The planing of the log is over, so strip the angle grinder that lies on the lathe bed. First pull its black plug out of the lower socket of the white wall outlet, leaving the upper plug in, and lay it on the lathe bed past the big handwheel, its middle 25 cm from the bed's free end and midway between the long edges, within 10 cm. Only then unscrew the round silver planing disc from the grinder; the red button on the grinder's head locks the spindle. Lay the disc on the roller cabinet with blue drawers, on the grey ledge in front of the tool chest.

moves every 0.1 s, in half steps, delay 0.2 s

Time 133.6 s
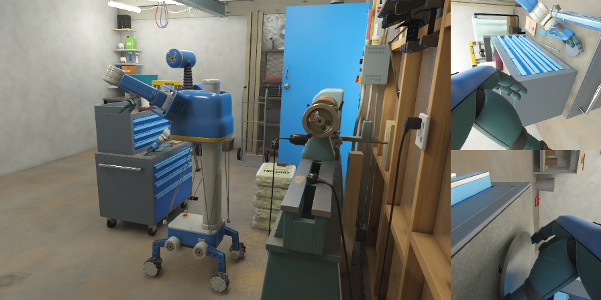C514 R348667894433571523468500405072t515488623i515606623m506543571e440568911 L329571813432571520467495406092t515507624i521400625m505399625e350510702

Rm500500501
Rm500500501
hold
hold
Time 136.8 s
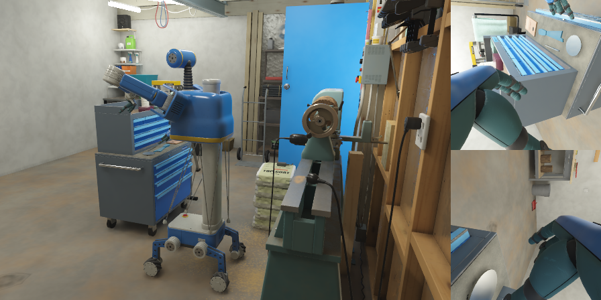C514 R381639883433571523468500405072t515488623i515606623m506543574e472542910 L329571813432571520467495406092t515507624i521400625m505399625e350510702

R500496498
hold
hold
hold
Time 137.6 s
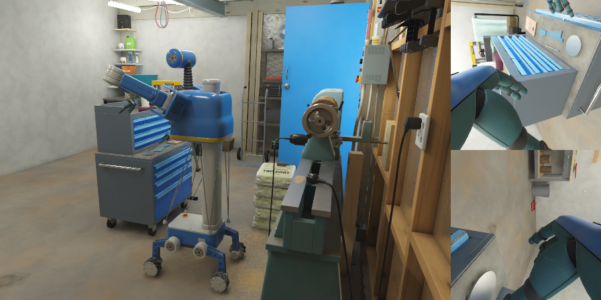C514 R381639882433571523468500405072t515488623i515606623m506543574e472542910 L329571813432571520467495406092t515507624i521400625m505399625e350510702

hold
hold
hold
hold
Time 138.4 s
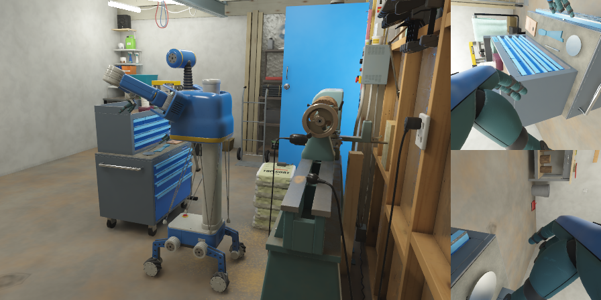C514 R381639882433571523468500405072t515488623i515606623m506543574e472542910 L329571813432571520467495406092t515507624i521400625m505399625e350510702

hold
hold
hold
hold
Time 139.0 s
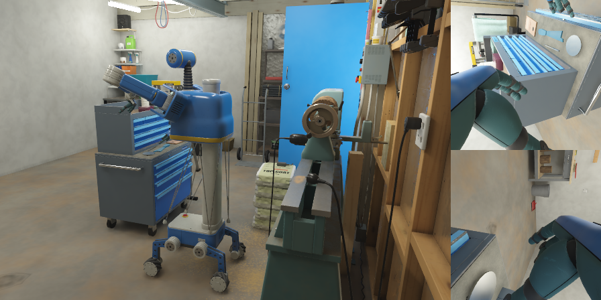C514 R381639882433571523468500405072t515488623i515606623m506543574e472542910 L329571813432571520467495406092t515507624i521400625m505399625e350510702

done
